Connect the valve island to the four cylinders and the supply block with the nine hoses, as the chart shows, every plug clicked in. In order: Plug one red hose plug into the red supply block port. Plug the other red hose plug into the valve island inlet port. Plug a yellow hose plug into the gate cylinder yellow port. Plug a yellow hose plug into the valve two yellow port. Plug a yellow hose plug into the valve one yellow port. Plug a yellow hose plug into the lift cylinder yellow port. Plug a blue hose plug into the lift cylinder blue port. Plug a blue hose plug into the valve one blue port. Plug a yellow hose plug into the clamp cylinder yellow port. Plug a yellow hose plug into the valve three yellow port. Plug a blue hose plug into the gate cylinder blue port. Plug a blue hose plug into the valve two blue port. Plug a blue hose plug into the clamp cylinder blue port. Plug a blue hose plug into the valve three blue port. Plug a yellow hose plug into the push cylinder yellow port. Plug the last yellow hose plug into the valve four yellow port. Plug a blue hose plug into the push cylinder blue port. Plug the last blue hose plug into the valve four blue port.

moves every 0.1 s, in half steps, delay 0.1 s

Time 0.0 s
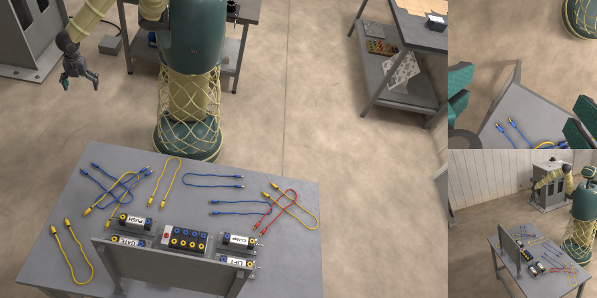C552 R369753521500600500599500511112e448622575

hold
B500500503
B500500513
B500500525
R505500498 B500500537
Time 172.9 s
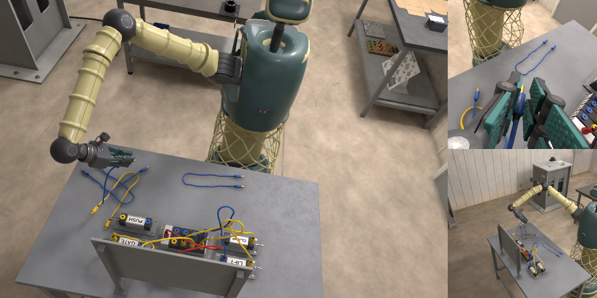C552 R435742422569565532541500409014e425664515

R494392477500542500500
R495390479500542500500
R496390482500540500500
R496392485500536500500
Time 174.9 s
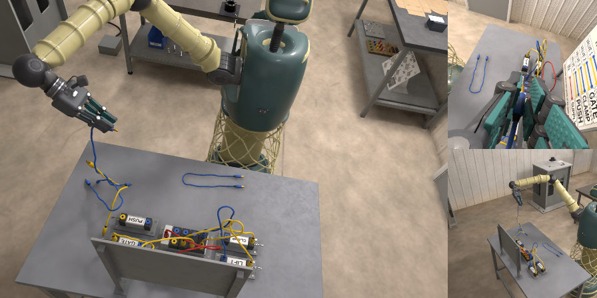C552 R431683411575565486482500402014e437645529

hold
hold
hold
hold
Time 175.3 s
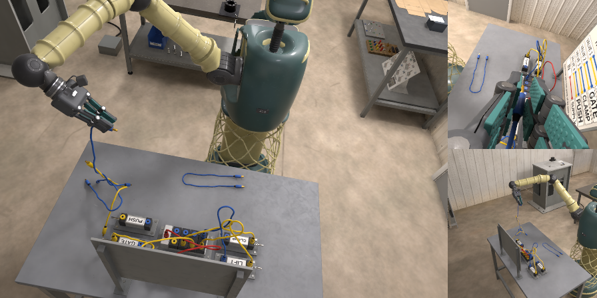C552 R431683411575565486482500402014e437645529

hold
hold
hold
R521460511
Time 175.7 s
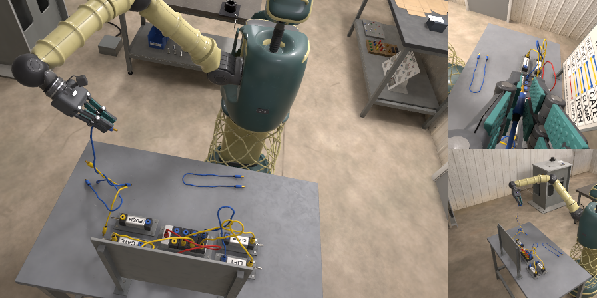C552 R431683411575565486482500402014e437645529

R541420521
R552400526
R554428523e564446506
R542486514e589438489
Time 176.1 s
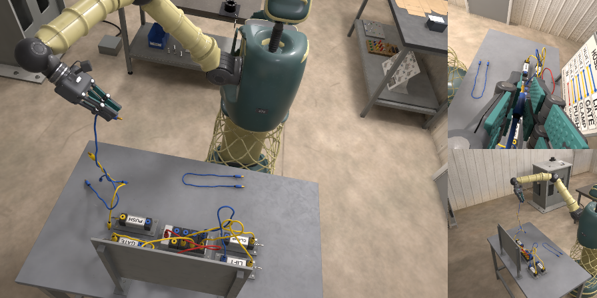C552 R438668416575565485481499402014e447636534

R534532508e575452484
R526546511e555468488
R517546515e549474491
R517546515e544478493
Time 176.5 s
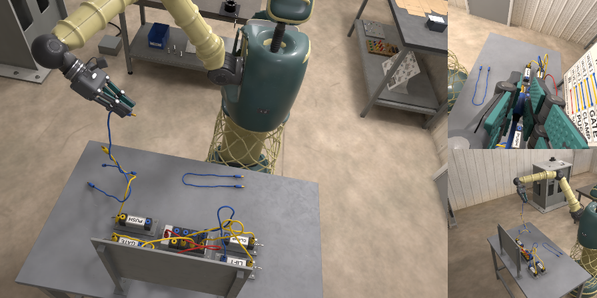C552 R445672417575565486482500402014e458628532

R529528514e548476493
R545460518e584462489
R556386522e618452483
R564366528e627456483
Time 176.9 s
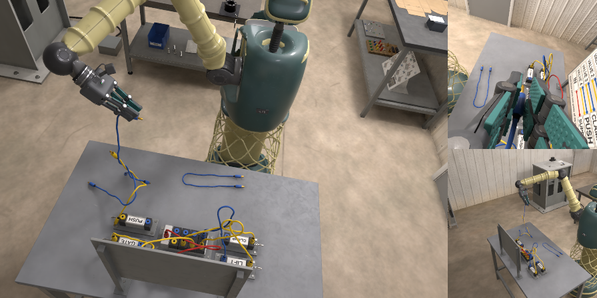C552 R451672421575564485481500402014e479619530

R572448534502498501500e626466485
R570536535e616474487
R542550519e567488491
R513520506e522496496
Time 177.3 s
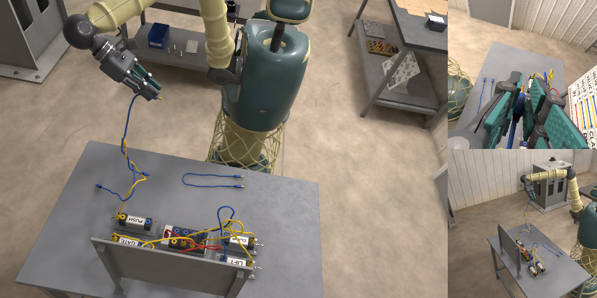C552 R466665428575565485481499402014e501614528

hold
R499498502
hold
hold
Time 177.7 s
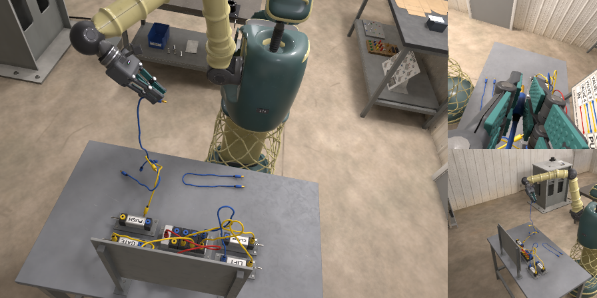C552 R466666429575565486482500402014e501614527

hold
hold
hold
hold
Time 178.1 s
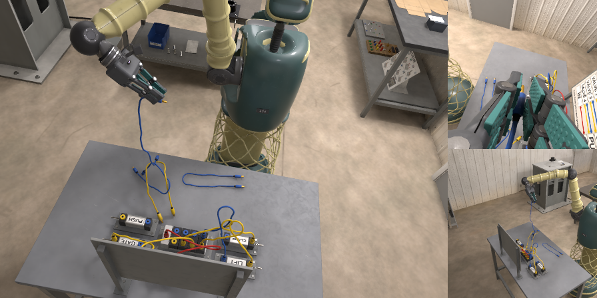C552 R466666429575565486482500402014e501614527

hold
hold
hold
hold
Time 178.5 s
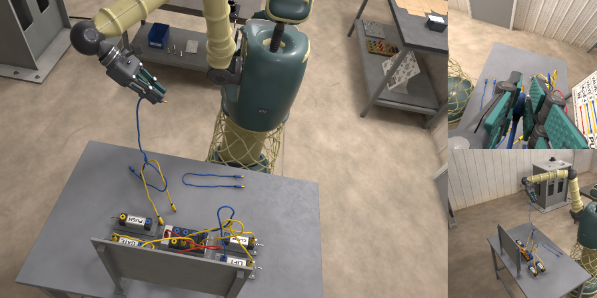C552 R466666429575565486482500402014e501614527

hold
hold
hold
hold
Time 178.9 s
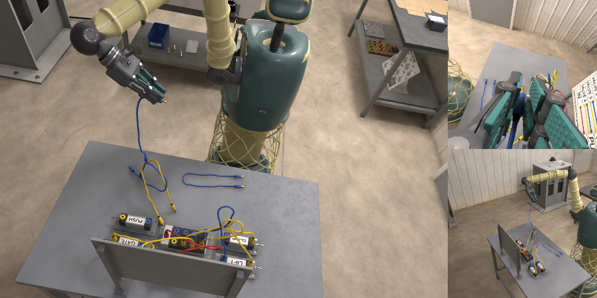C552 R466666429575565486482500402014e501614527

hold
hold
hold
hold
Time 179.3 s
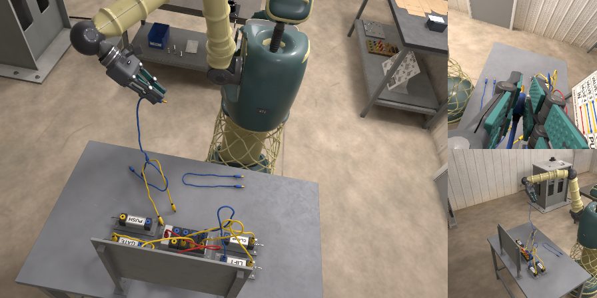C552 R466666429575565486482500402014e501614527

hold
hold
hold
hold
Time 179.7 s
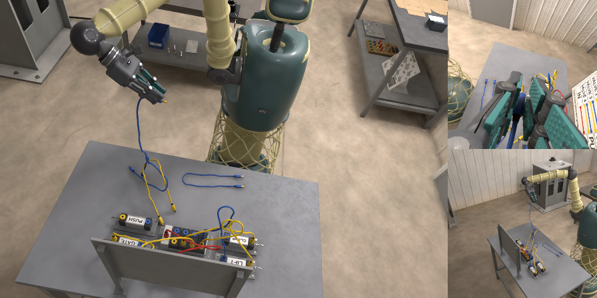C552 R466666429575565486482500402014e501614527

R490508524498530495500e563492500
R478518547496562487500e616488500
R479524563492576485500e631490503
R478530565489578486500e627496501
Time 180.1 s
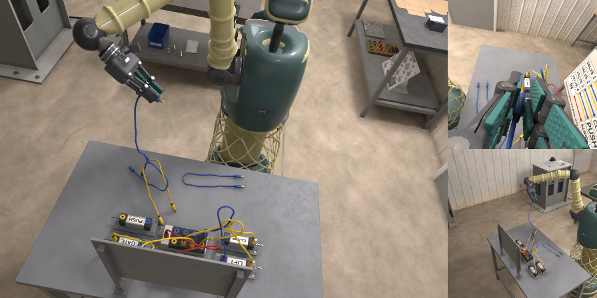C552 R463669435572558462454500411014e520612528

R478454547492562489500e616504500
R485344526496536494500e589508500
R496402512500516500500e551508488
R504564504e512508472
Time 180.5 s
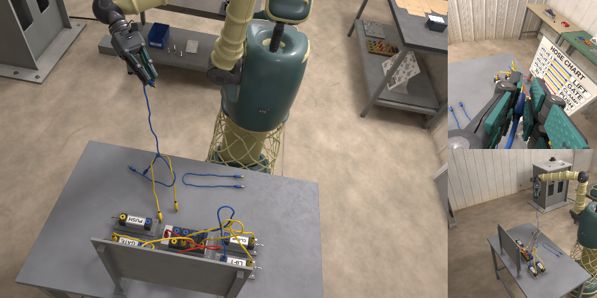C552 R459652445555552434423499436014e539613527

R497546496e498502490
R491390495e500496518
R502384505e506496514
R516514508499500502500e504502493
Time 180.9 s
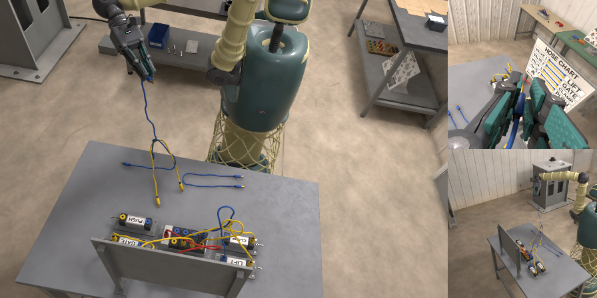C552 R457647444555551434423500436014e540613527

R514576494e500504487
R496546491e498502490
hold
R502494510
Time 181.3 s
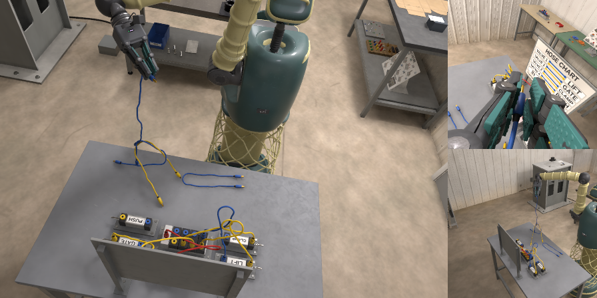C552 R459657443555550433423500437014e540613526

hold
hold
R498502495
hold
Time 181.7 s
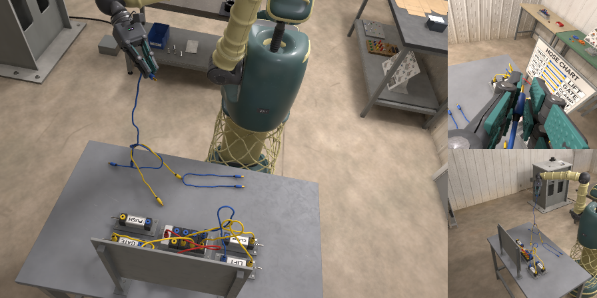C552 R460656445554551433423500437014e540613526

R503498504
hold
hold
hold
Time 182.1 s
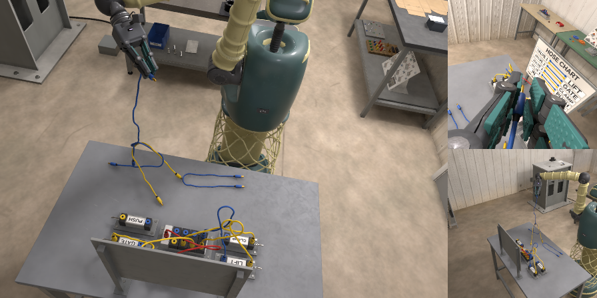C552 R460656445555551433423500437014e540613526

hold
R502498501
hold
hold
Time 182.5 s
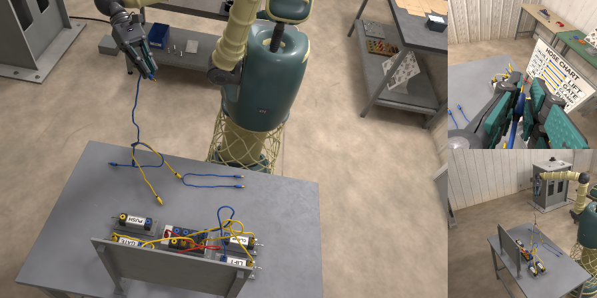C552 R459656445555551433423500437014e540613526

hold
R484464474495510497500
R467428450490520493500
R461416440488522492500e487502487
